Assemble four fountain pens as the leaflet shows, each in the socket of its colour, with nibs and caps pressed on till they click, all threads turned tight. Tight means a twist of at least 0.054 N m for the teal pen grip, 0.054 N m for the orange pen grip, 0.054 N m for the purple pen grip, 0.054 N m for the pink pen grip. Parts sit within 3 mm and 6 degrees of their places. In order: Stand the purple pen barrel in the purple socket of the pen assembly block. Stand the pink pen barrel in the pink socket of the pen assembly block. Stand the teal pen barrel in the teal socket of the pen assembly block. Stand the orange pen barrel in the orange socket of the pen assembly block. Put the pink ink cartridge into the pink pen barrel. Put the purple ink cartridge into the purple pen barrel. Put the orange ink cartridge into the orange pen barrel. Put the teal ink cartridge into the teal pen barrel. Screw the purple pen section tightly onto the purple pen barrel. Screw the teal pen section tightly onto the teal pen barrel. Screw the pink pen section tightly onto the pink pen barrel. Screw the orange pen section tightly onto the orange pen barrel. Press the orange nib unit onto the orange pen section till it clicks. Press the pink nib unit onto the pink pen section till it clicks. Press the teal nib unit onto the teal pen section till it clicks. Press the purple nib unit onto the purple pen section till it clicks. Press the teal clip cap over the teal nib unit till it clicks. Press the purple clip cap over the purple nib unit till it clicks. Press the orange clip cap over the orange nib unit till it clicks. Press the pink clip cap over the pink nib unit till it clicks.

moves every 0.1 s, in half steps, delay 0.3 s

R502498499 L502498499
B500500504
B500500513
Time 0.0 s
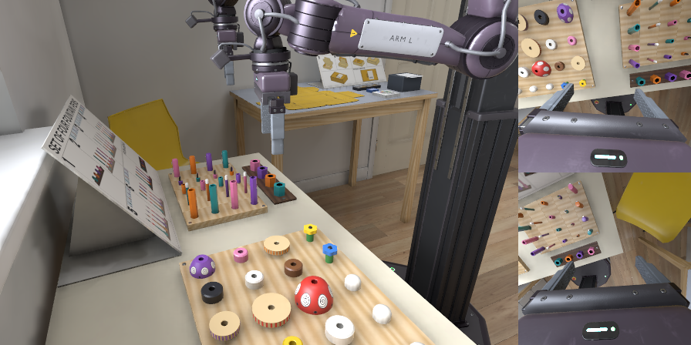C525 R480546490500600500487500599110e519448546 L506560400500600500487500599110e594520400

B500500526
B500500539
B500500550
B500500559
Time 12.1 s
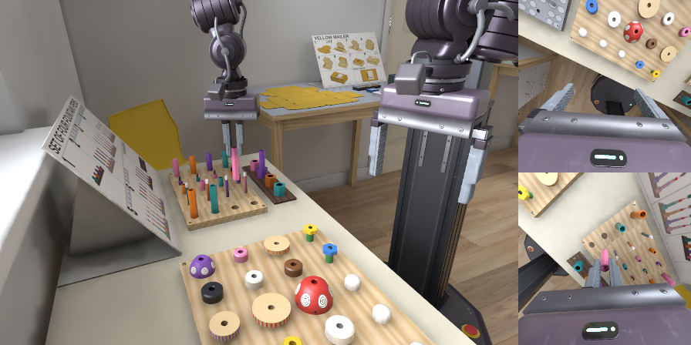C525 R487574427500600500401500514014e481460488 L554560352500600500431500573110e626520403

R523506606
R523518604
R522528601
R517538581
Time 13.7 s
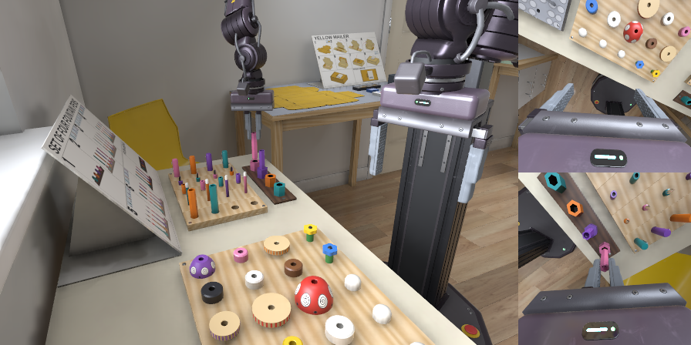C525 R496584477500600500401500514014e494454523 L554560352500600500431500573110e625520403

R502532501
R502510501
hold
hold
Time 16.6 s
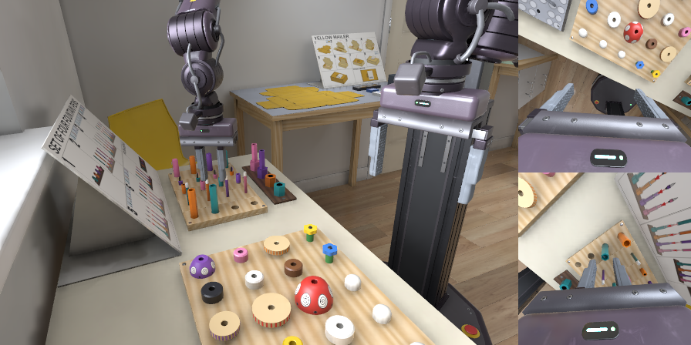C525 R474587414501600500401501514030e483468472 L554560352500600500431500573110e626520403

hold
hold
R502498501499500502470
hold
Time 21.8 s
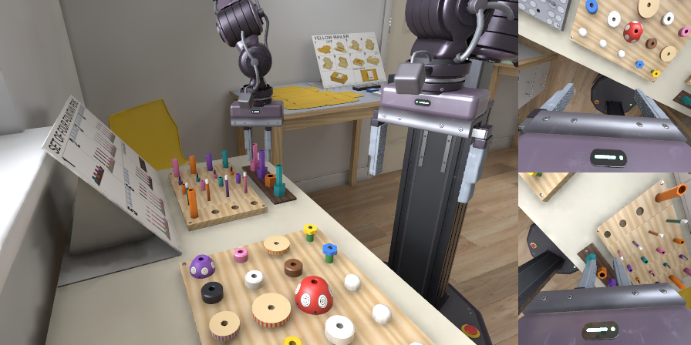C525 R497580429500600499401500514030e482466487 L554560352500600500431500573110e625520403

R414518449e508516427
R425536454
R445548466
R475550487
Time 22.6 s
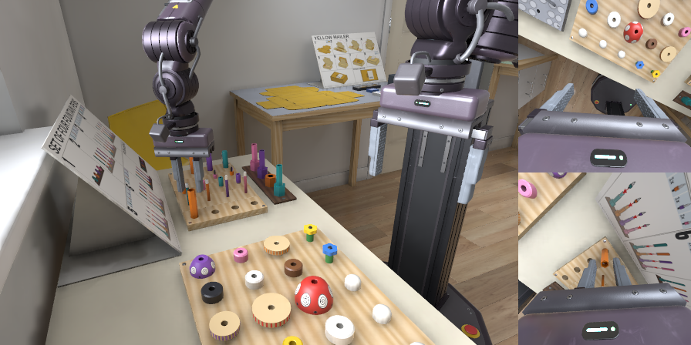C525 R463590409501600500401501514030e486472462 L553560352500600500431500573110e626520403

hold
R502498501500500500470
hold
hold
hold
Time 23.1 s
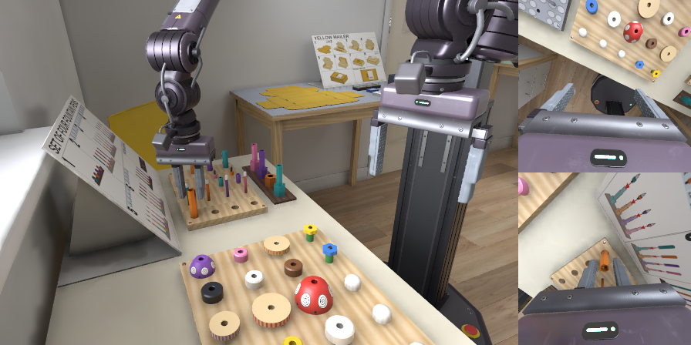C525 R463593409500600500401500514030e487474461 L554560352500600500431500573110e626520403

hold
hold
R502488501
R502466501
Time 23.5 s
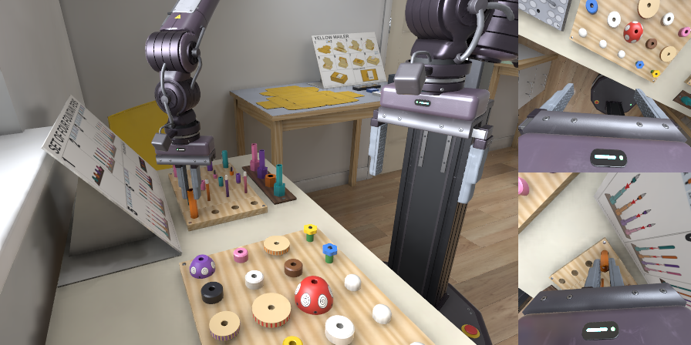C525 R463593409501600500401501514014e487474461 L554560352500600500431500573110e626520403

R509442507
R527426524
R546426542e476450570
R564444559
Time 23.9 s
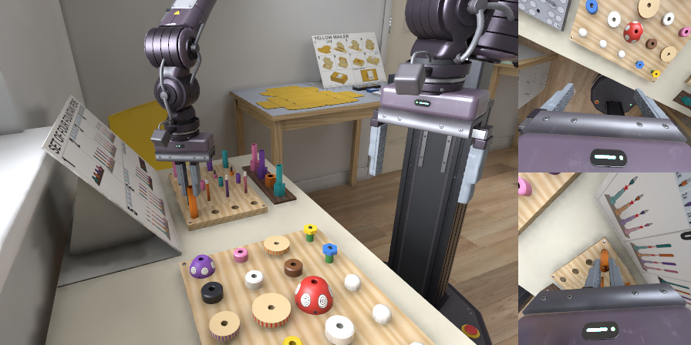C525 R463590409500600500401500514014e486472463 L554560352500600500431500573110e626520403

R578464571
R581478574
R583488575
R583498575e509490558
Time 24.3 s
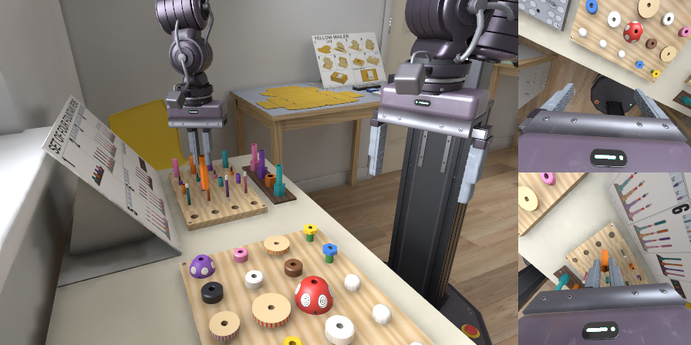C525 R472575418500600499401500514014e481463479 L554560352500600500431500573110e626520403

R583508575
R581518574
R572530568
R553538548
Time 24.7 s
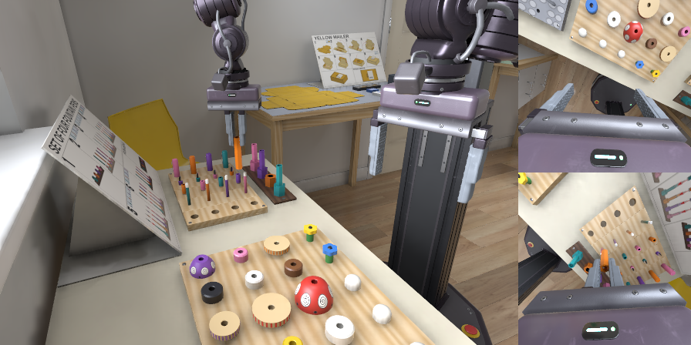C525 R490572435500600499401500514014e482460496 L554560352500600500431500573110e625520403

R532540528
R514532510
R503522503
R502508501
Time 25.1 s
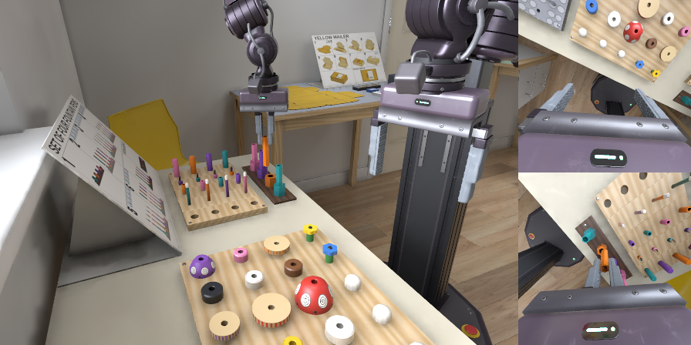C525 R505579449500600500401500514014e485462505 L554560352500600500431500573110e625520403

hold
hold
hold
R502508499
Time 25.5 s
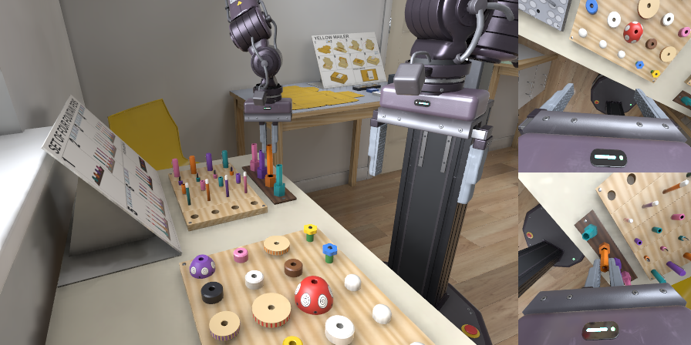C525 R506584450501600500401501514014e486464504 L553560352500600500431500573110e625520403

R501522498
R502536501
R502542501e498520470
R502528501e498512479
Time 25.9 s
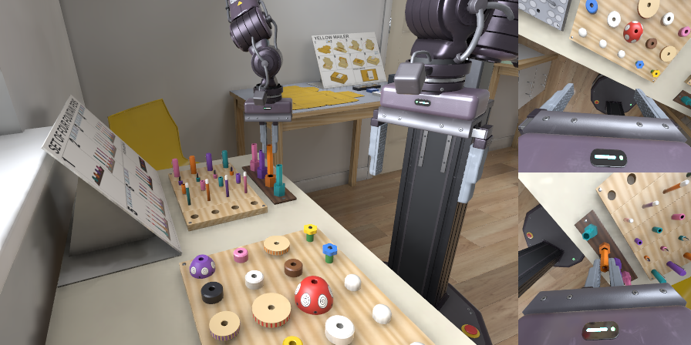C525 R506585450500600500401501514014e486465504 L554560352500600500431500573110e625520403

hold
hold
R502500501499500502516
hold
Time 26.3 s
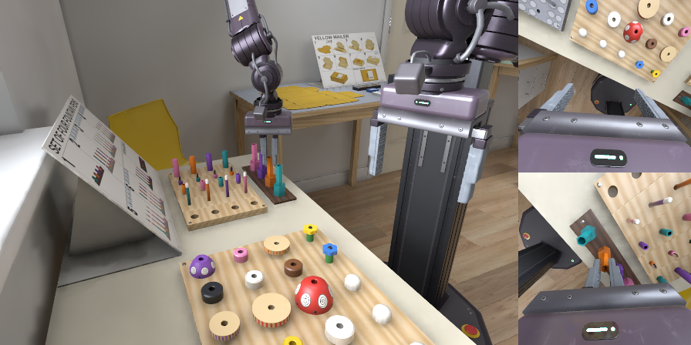C525 R506592450501600500401501514014e485468499 L553560352500600500431500573110e625520403

R502500501
hold
hold
hold
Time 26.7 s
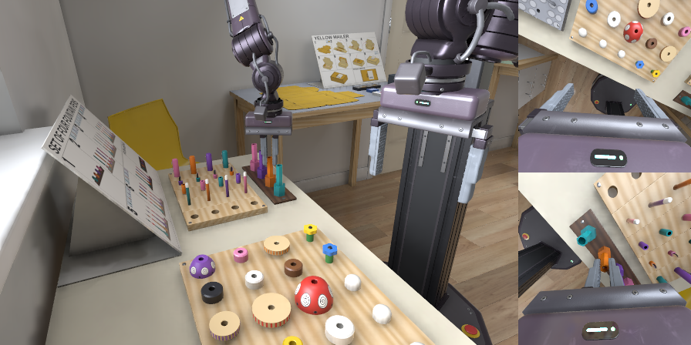C525 R506592450500600499401500514014e485468500 L554560352500600500431500573110e625520403

R504494499500504500500
R504474499500518500500
R497454495500532500500
R472452474500540500500
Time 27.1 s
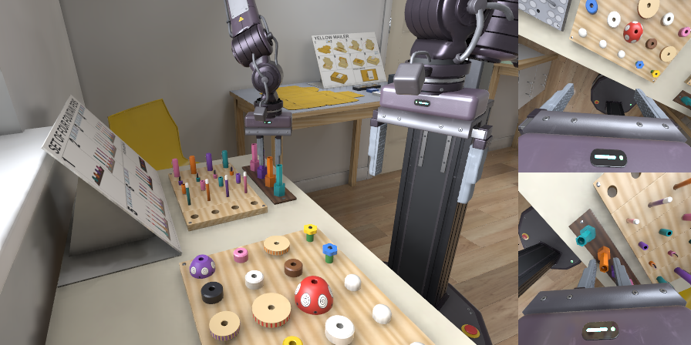C525 R506593450500600500401500514030e485468499 L553560352500600500431500573110e625520403

R446468448500540500500
R433500436502540501500
R435528436502540501500e491524435
R463544463500540500500e499528452
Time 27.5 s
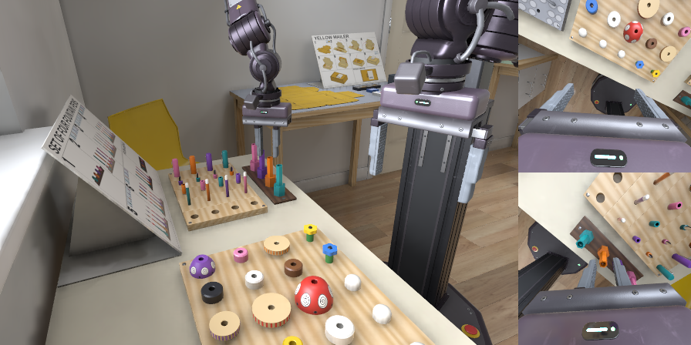C525 R503585448500600499406500535030e485465502 L554560352500600500431500573110e625520403

R489544489500538500500e505528474
R503526503500522500500
R505506504498506501500
hold
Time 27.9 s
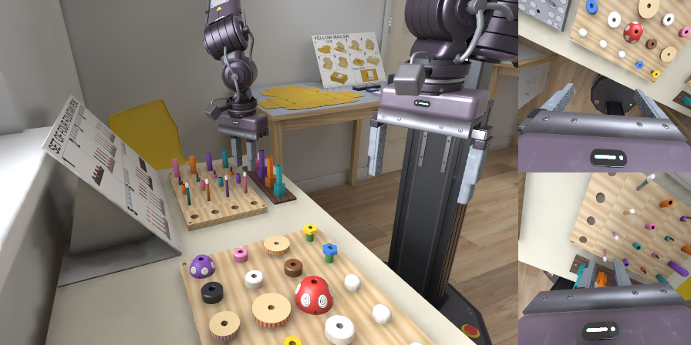C525 R490590436500600500422500562030e484470491 L553560352500600500431500573110e625520403

hold
hold
hold
R502498501502500501470
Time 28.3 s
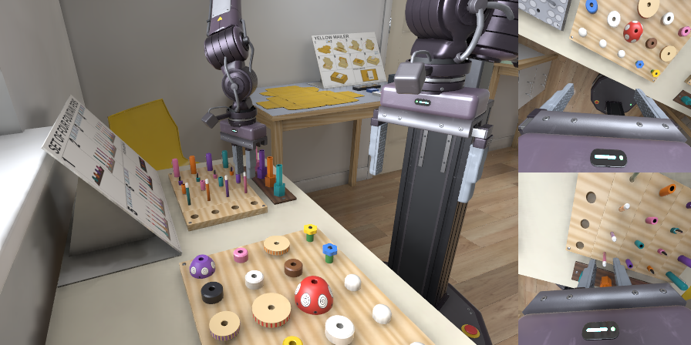C525 R491593436500600499428500570030e485472491 L554560352500600500431500573110e626520403

hold
hold
hold
hold
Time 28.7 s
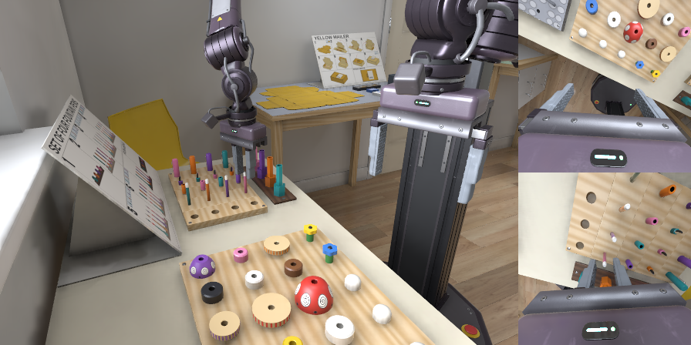C525 R490593436500600500428500570030e485472491 L554560352500600500431500573110e625520403

hold
R502474499
R502432499
R504412522
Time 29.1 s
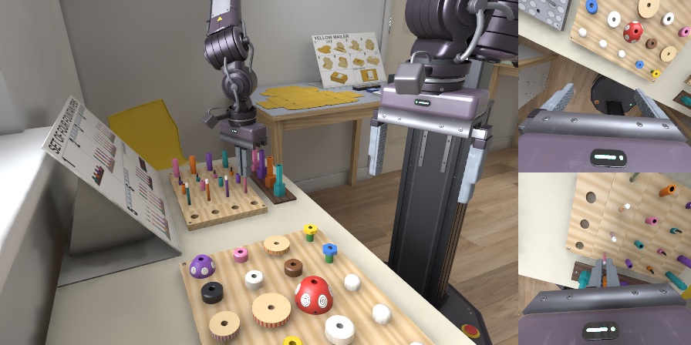C525 R490593436500600500428500570006e485472490 L554560352500600500431500573110e625520403

R511422559
R515438587
R516446598
R516454600
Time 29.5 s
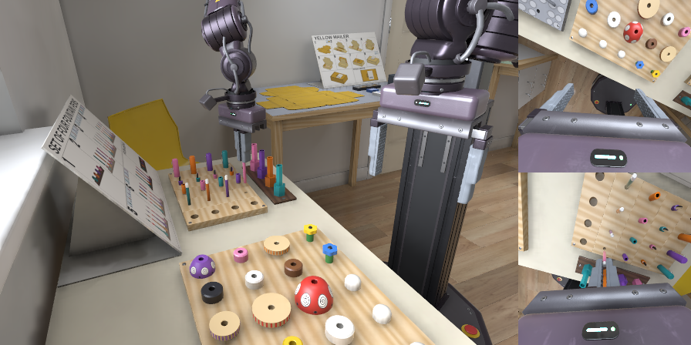C525 R490581438500600500428500570005e484466497 L553560352500600500431500573110e625520403

R515460602
R517480596500500500500
R514508583
R509522557
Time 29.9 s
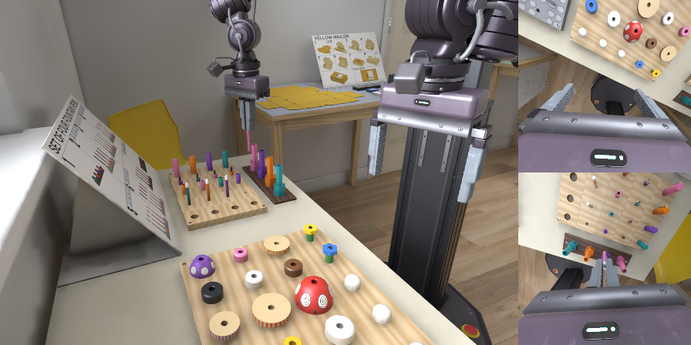C525 R493569458500600500428500570005e491455519 L554560352500600500431500573110e625520403

R506524524
R503518505
hold
hold
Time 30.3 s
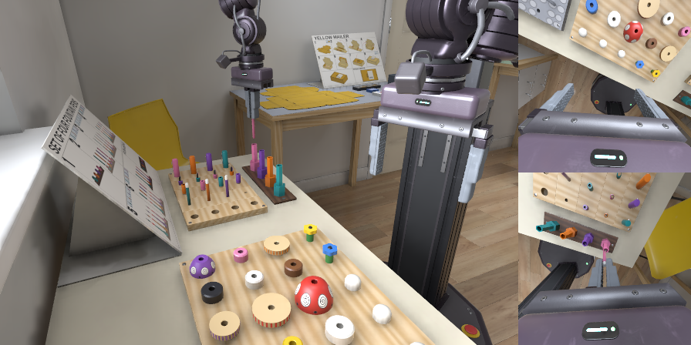C525 R496569476500600500428500570005e500448531 L554560352500600500431500573110e625520403

hold
R502508499
R502520499
R501534498
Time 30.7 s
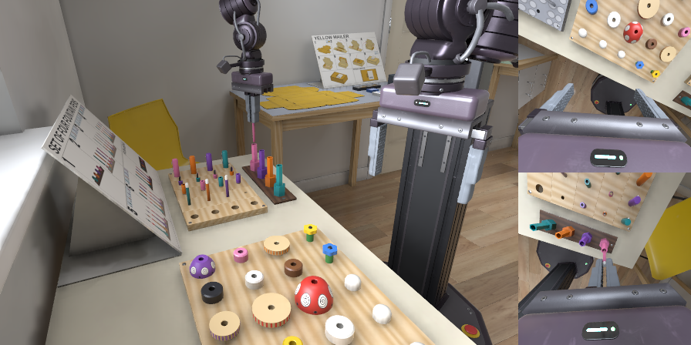C525 R496571477500600500428500570005e500449531 L553560352500600500431500573110e625520403

R502546499
R502552501
R503554503e478526467
R503548503
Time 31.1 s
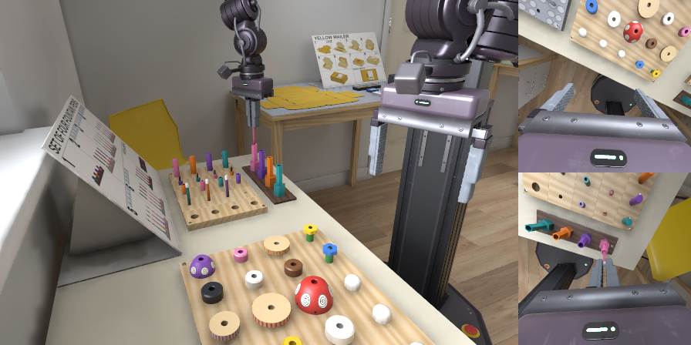C525 R496576476500600500428500570005e498452528 L554560352500600500431500573110e625520403

R502538501
R504524501
R503514503
hold
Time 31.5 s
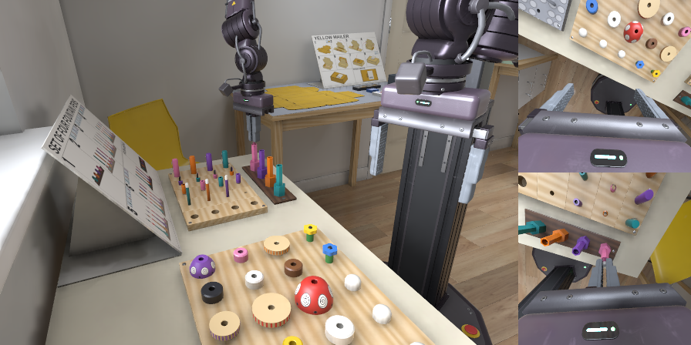C525 R496586476500600500428500570005e494456523 L554560352500600500431500573110e625520403

hold
R503506503
R503500503501500498516
hold
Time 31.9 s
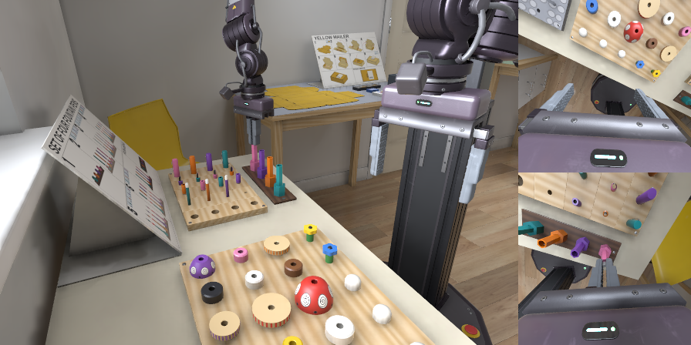C525 R496587476499600500428500570005e493457522 L554560352500600500431500573110e625520402

hold
R504498499
R502492499
R502472499
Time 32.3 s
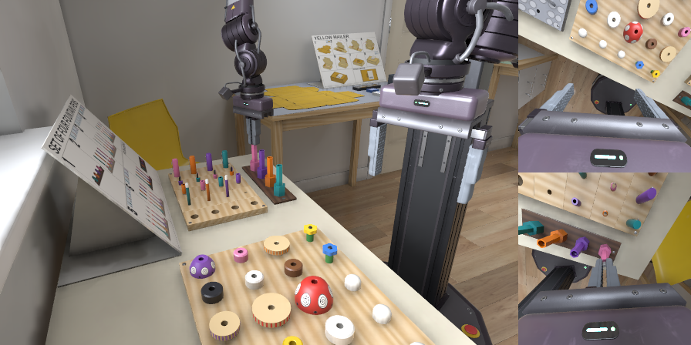C525 R496588476500600500428500570012e493457522 L553560352500600500431500573110e625520403

R499452496
R491438473
R483438443
R473464418
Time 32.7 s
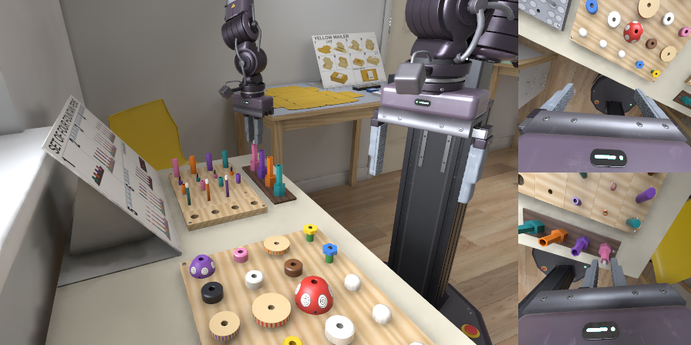C525 R496585476500600500428500570021e494456523 L554560352500600500431500573110e625520403

R467496402
R464518397e453536406
R466530399
R467538404
